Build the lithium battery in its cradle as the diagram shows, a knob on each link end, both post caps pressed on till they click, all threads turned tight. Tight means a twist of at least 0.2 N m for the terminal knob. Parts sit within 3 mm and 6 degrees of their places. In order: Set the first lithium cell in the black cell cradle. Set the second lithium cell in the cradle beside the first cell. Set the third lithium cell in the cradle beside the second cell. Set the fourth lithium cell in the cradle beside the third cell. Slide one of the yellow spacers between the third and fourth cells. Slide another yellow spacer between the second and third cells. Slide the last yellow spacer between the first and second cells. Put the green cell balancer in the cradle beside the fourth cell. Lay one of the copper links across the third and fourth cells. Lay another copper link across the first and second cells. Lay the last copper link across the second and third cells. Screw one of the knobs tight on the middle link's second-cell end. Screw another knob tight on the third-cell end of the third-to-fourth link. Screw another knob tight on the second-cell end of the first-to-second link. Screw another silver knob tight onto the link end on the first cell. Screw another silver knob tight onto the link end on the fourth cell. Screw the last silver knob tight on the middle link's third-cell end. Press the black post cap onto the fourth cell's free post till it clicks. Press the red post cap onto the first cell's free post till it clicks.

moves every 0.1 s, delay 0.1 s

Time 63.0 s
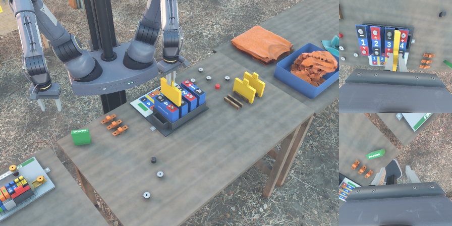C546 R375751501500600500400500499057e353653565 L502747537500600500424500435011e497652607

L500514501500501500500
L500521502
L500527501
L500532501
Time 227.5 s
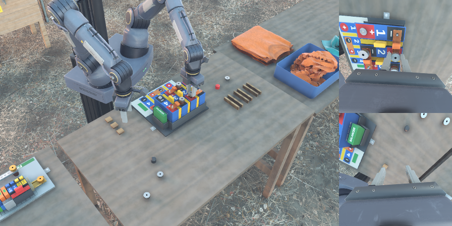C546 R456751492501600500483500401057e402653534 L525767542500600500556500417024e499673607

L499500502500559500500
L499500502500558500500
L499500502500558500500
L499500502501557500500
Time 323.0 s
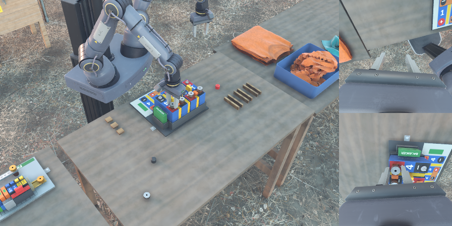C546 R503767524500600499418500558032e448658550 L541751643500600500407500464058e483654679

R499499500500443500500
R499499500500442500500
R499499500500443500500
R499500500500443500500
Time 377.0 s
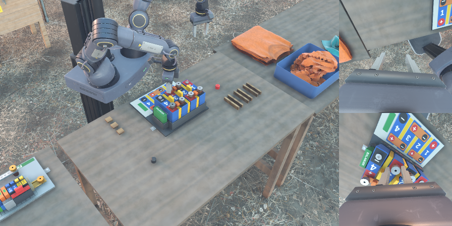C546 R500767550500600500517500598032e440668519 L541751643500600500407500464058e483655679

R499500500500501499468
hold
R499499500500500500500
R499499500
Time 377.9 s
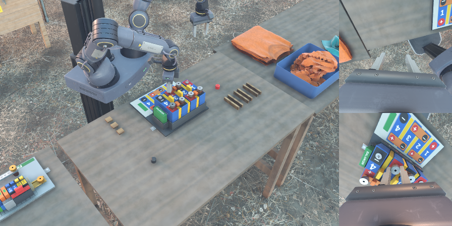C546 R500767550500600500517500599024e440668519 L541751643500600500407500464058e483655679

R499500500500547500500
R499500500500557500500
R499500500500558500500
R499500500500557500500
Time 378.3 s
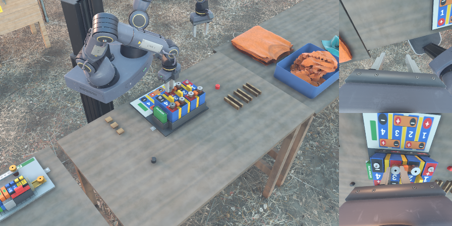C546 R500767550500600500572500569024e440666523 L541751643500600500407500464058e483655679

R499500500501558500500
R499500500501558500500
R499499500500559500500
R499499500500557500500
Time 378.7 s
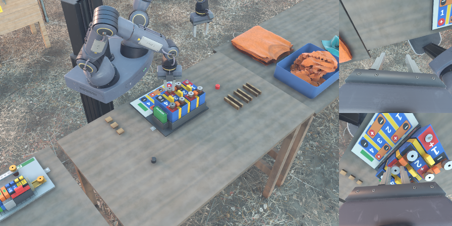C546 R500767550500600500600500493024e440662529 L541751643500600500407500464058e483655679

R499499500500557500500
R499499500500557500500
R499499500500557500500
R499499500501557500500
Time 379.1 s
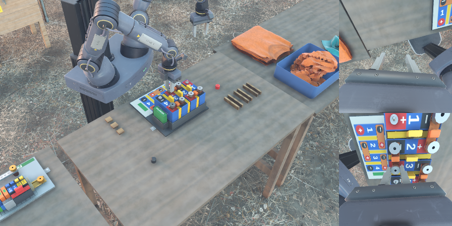C546 R500767550500600500554500416024e441659536 L541751643500600500407500464058e483655679

R499499500501559500500
R499499500501558500500
R499499500501558500500
R499499500501558500500
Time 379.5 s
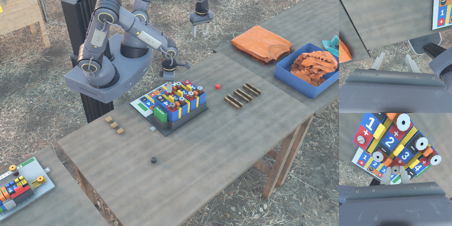C546 R500767550500600500482500402024e441657541 L541751643500600500407500464058e483655679

R499499500501557500500
R499499500501557500500
R499499500501559500500
R499499500500558500500
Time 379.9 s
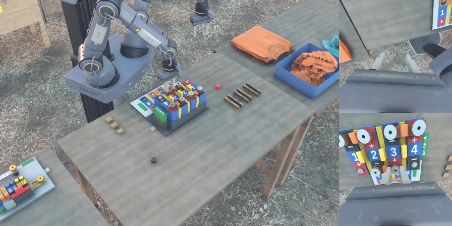C546 R500767550500600500411500455024e442655550 L541751643500600500407500464058e483655679

R499499500500559500500
R499499500500557500500
R499499499500556500500e504499524
R499499499500547500500
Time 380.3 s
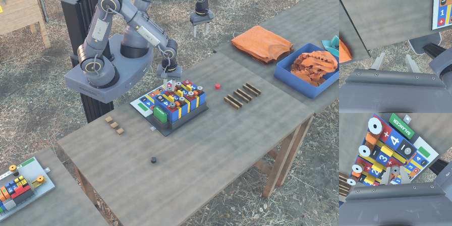C546 R500767550500600500404500526024e443655556 L541751643500600500407500464058e483655679

R499499499500535500510
R499499499500518500508
R499499499500506500500
R498499500
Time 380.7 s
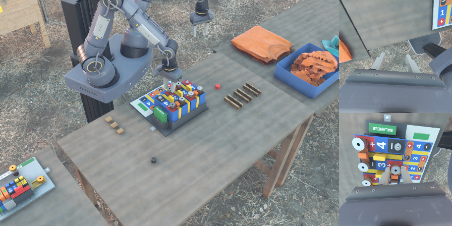C546 R500767550500600500423500564034e444655563 L541751643500600500407500464058e483655679

R498499500500500500500
hold
hold
hold
hold
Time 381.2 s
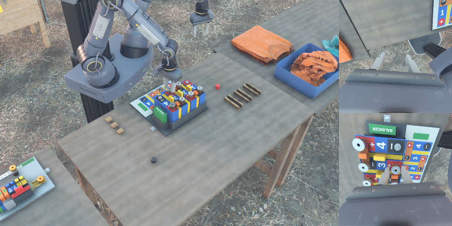C546 R500767550500600500423500564032e444655563 L541751643500600500407500464058e483655679

hold
R498500500500477500500
R498500500500454500500
R499500500500444500500
R499499500500445500500
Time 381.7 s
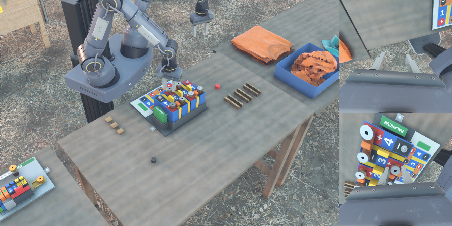C546 R500767550500600500404500527032e443654559 L541751643500600500407500464058e483655679

R499499500500444500500
R499499500500443499500
R499500500500443499500
R498499500500443500500
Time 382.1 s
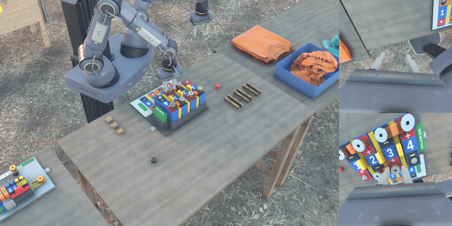C546 R500767550500600500414501448032e442655551 L541751643500600500407500464058e483655679

R498500500499444500500
R499500500500444500500
R499500500500444500500
R499499500500443500500
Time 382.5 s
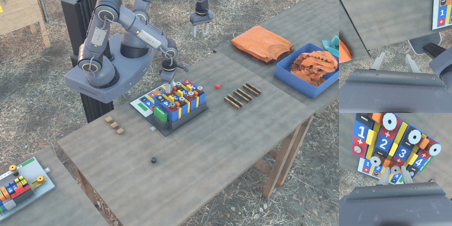C546 R500767550500600500479500402032e441656543 L541751643500600500407500464058e483655679

R499499500500444500500
R499499500500444499500
R499500500500444499500
R498500500499443500500
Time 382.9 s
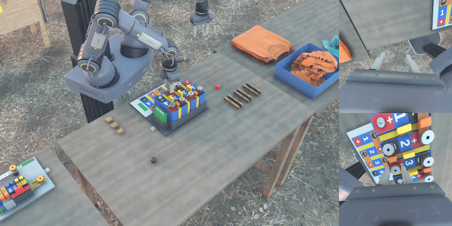C546 R500767550500600500557500418032e441659537 L541751643500600500407500464058e483655679

R499499500499443500500
R499499500500444500500
R499500500500443500500
R499500500500443500500
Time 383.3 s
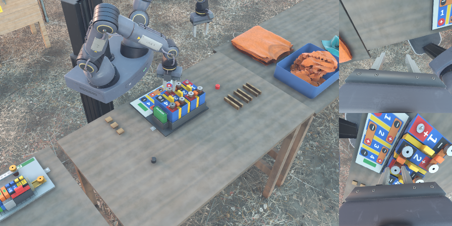C546 R500767550500600500599500486032e440661531 L541751643500600500407500464058e483655679

R499500500500444500500
R498499500500446500500
R499499500500455499500
R499500500500467499500
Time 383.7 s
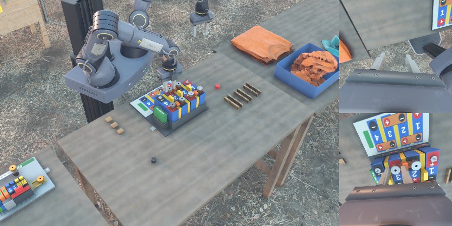C546 R500767550500600500580500560032e440664525 L541751643500600500407500464058e483655679

R499500500500482500500
hold
hold
R498499500500500500468
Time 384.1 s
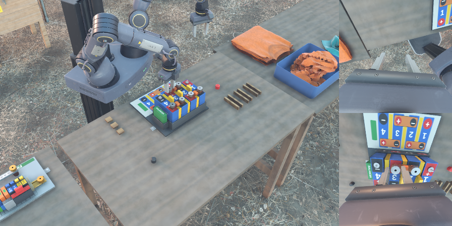C546 R500767550500600500564500577032e440666523 L541751643500600500407500464058e483655679

hold
hold
R499500500
R499500500
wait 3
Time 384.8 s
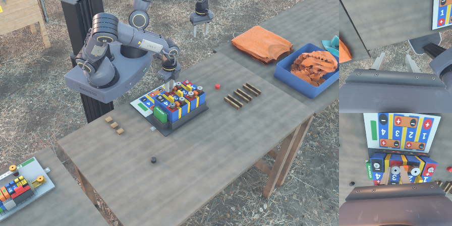C546 R500767550500600500564500577024e440666523 L541751643500600500407500464058e483655679

R499500500500523500500
R499500500500546500500
R499500500500555500500
R499500500500556500500
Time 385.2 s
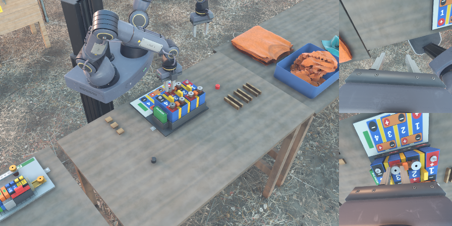C546 R500767550500600500589500545024e440664525 L541751643500600500407500464058e483655679

R499500500500557500500
R499500500500558500500
R499500500500557500500
R499500500500556500500
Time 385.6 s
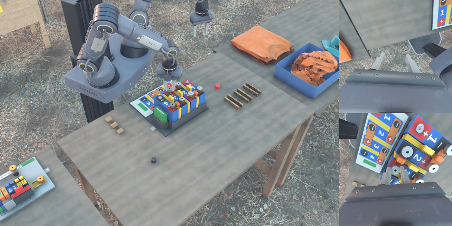C546 R500767550500600500593500464024e440661531 L541751643500600500407500464058e483655679

R499500500501555500500
R498500500501557500500
R498500500500557500500
R498500500500557500500
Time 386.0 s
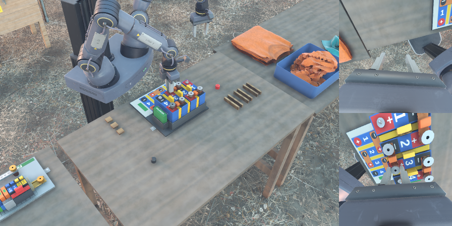C546 R500767550501600500539500408024e441658537 L541751643500600500407500464058e483655679

R498500500501557500500
R498499500501556500500
R498499500501557500500
R498499500501557500500
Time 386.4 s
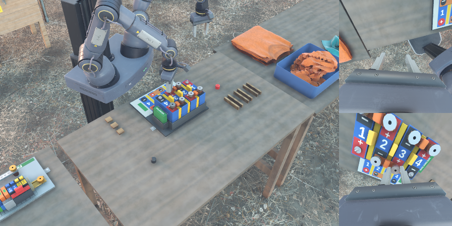C546 R500767550501600500450500413024e441656545 L542751643500600500407500464058e483655679

R499499500501557500500
R499499500501557500500
R499499500501556500500
R499499500500556500500
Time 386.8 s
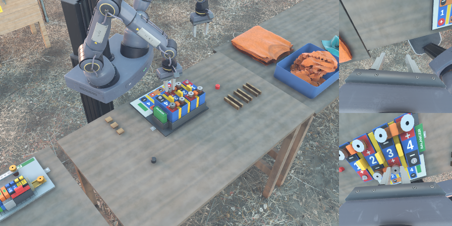C546 R500767550500600500406500467024e442655550 L541751643500600500407500464058e483655679

R499499500500557500500
R499499500500554500500
R499499500500545500500
R499499500500534500500
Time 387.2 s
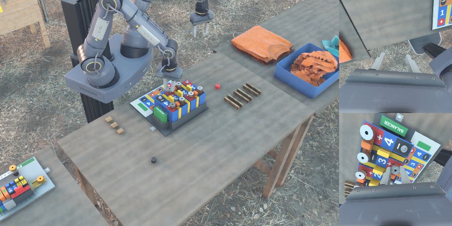C546 R500767550500600500410500544024e443655559 L541751643500600500407500464058e483655679

R499499500500520500500
hold
hold
R499499499500501499506
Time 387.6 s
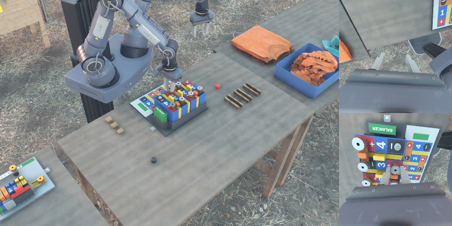C546 R500767550500600500423500563025e444655562 L541751643500600500407500464058e483655679

hold
hold
hold
hold
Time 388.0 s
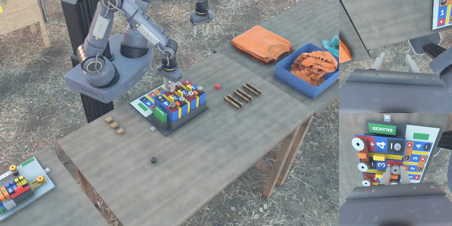C546 R500767550500600500423500564030e444655562 L541751643500600500407500464058e483655679

hold
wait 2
R498489500
R497478496
R494475482
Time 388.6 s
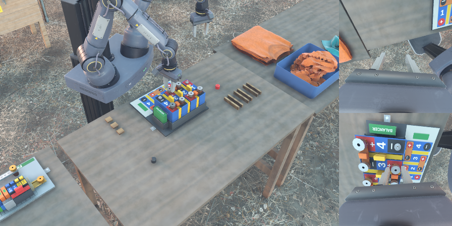C546 R500766550500600500423500564031e443654562 L542751643500600500407500464058e483655679

R491481466500499500503
R489495454
R488507448500500501504
R487513447500500501500
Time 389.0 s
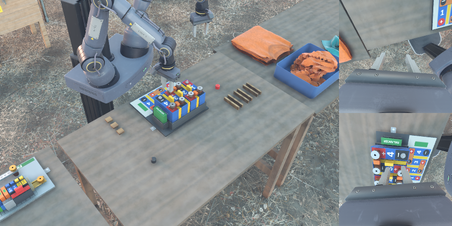C546 R497758538501600500423501563031e437652556 L541751643500600500407500464058e483655679

R487514447500499500500
R487513448
R487513448500499500503
R488513448
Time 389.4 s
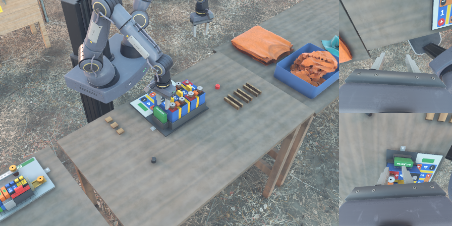C546 R492764516500600501422500563035e440655546 L541751643500600500407500464058e483655679

R488513449
R488513449499499500500
R487514448499499500503
R488517450
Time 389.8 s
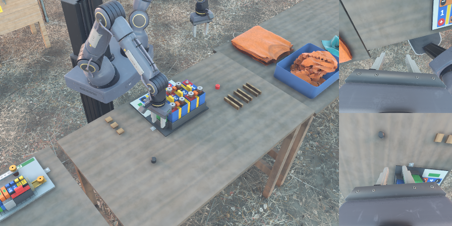C546 R487770494500600501421499562038e444661535 L541751643500600500407500464058e483655679

R488521452
R491530462
R492538471
R496536484499499499500
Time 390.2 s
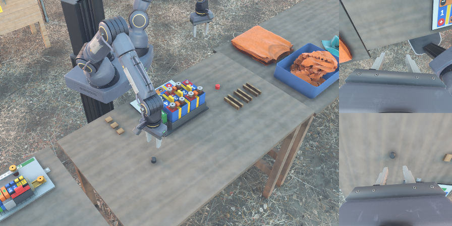C546 R483780474500600501421499561041e448670522 L541751643500600500407500464058e483655679

R498527493
R499516499
R499508501
hold
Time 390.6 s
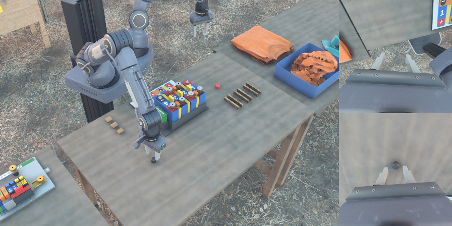C546 R482792470500600500420500561041e452678516 L541751643500600500407500464058e483655679

R500500501
hold
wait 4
R500499501
hold
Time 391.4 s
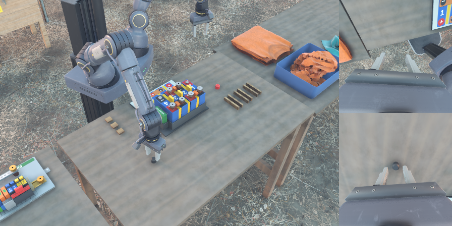C546 R482793470500600500421500561041e452678516 L541751643500600500407500464058e483655679

hold
hold
R499508501
R500517502
R500521502
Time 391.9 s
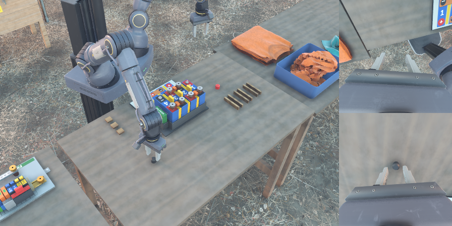C546 R482794470500600500421501561041e452679516 L541751643500600500407500464058e483655679

R500519502
R499512501500500500500
hold
hold
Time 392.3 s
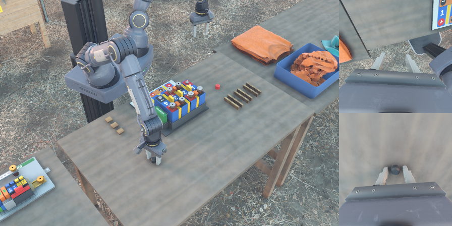C546 R483802471500600500421500561041e455683514 L541751643500600500407500464058e483655679

R499499500500500500460
R499499500500500500460
R499499500500500500460
hold
R500499501500500500471
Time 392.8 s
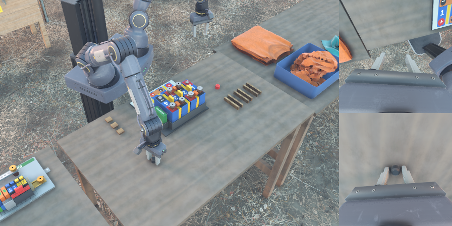C546 R482802471500600500421500561029e455683514 L541751643500600500407500464058e483655679

hold
hold
hold
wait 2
R499487501
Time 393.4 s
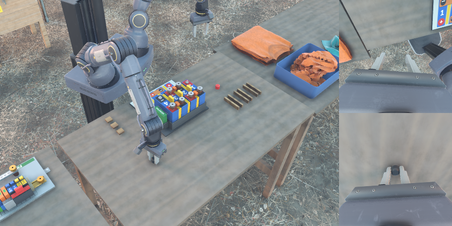C546 R483802471500600500421500561023e455683514 L541751643500600500407500464058e483655679

R499473502500499500500
R500458509500496500500
R501453519500493500500
R502456532500488500500
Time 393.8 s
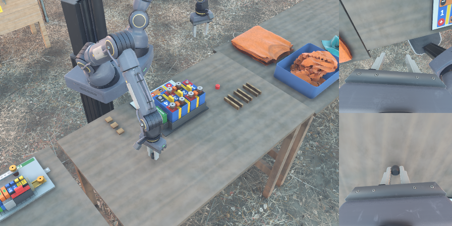C546 R483792472500600500419500559023e452677517 L541751642500600500407500464058e483655679

R502466542500484501500
R503476547500481500500
R504483549501480500500
R504487549501480500500
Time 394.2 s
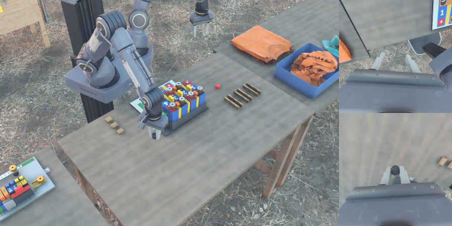C546 R484776490500600500407501537023e443662531 L541751643500600500407500464058e483655679

R504486549500480500500
R503486550500480500500
R503486549501480501500
R503487549501480501500
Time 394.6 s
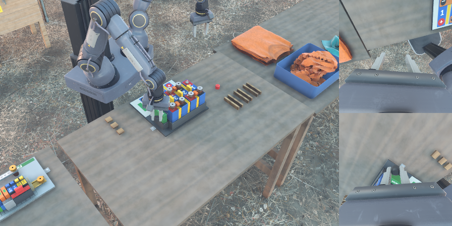C546 R486771508500600500401500512023e438657537 L541751643500600500407500464058e483655679

R504487549500480500500
R504486549500480499500
R503487547500481500500
R502489538501485500500
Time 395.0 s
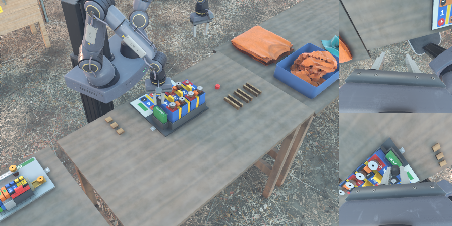C546 R488766529500600500401500483023e433653544 L541751643500600500407500464058e483655679

R501493526501489500500
R500496513
R499498505500498500500
R499499501
